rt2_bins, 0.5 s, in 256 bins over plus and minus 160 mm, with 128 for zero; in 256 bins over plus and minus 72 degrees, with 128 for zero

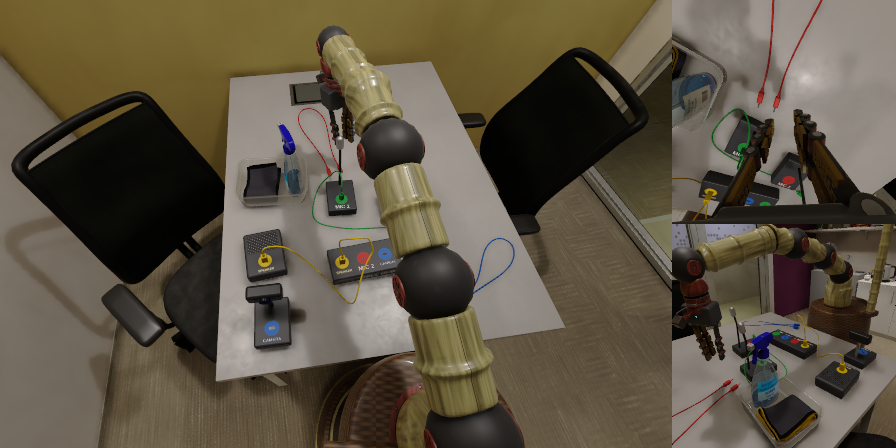R 810 217 137, -11 -11 -99, 67 -74 1, 30. Base. Head 3 58. Camera 51 199 854, 52 3 -85, 5 -100 0

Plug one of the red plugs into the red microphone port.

0 124 137 85 128 128 128 197 128 128 128 128 128
